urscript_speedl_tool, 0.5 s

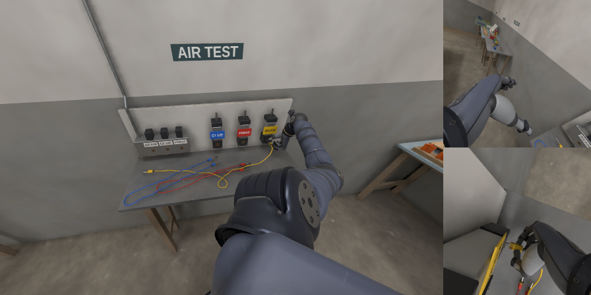R 270 534 670, -78 58 24, 61 79 6, 1, tips 17 35 106, 19 57 108, 6 45 63, -10 43 56, -22 42 51. L -481 251 77, -9 50 86, 100 2 10, 96, tips 15 12 123, 21 -106 124, 4 -106 125, -13 -107 122, -28 -104 102. Base. Head -63 40. Camera 610, 0 64 77, 100 0 0

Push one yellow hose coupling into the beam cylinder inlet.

speedl(in_tool([0.023, -0.004, 0.009, 0.00, 0.01, 0.00]), a=5) # right
rq_move(255) # right
set_thumb([0.000, 0.000, 0.000]) # right
set_index([0.000, 0.000, 0.000]) # right
set_middle([0.000, 0.000, 0.000]) # right
set_ring([0.000, 0.000, 0.000]) # right
set_little([0.000, 0.000, 0.000]) # right
speedl(in_tool([0.000, 0.000, 0.000, 0.00, 0.00, 0.00]), a=5) # left
rq_move(0) # left
set_thumb([0.000, 0.000, 0.000]) # left
set_index([0.000, 0.000, 0.000]) # left
set_middle([0.000, 0.000, 0.000]) # left
set_ring([0.000, 0.000, 0.000]) # left
set_little([0.000, 0.000, 0.000]) # left
set_base([0.000, 0.000, -0.002])
set_head([0.00, 0.00])
